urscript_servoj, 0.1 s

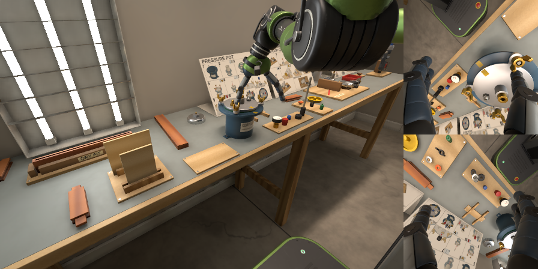R joints 11 -6 114 -20 -72 -149, 463 -335 242, 0 0 -100, -74 67 0, 126, tips 0 -80 142, 12 79 144, -12 79 144. L joints -38 1 97 -27 -91 -105, 406 -2 181, -16 -13 -98, 75 63 -21, 126, tips 0 81 143, 12 -74 147, -12 -74 147. Torso joints 835. Base. Camera -44 535 428, 73 -46 -50, -55 -83 -4
servoj([0.2000, -0.1096, 1.9829, -0.3492, -1.2643, -2.6082]) # right
rq_move(0) # right
set_thumb([0.000, -0.080, 0.142]) # right
set_index([0.012, 0.079, 0.144]) # right
set_middle([-0.012, 0.079, 0.144]) # right
servoj([-0.6588, 0.0138, 1.7008, -0.4799, -1.5961, -1.8254]) # left
rq_move(0) # left
set_thumb([0.000, 0.081, 0.143]) # left
set_index([0.012, -0.074, 0.147]) # left
set_middle([-0.012, -0.074, 0.147]) # left
set_torso([0.835])
set_base([0.000, 0.000, 0.0000])

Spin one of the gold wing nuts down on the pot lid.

servoj([0.1999, -0.1102, 1.9840, -0.3491, -1.2646, -2.6081]) # right
servoj([-0.6796, -0.0371, 1.7554, -0.4785, -1.6091, -1.8091]) # left
set_thumb([0.000, 0.075, 0.146]) # left
set_index([0.012, -0.074, 0.146]) # left
set_middle([-0.012, -0.073, 0.147]) # left
set_base([0.000, 0.000, -0.0002])
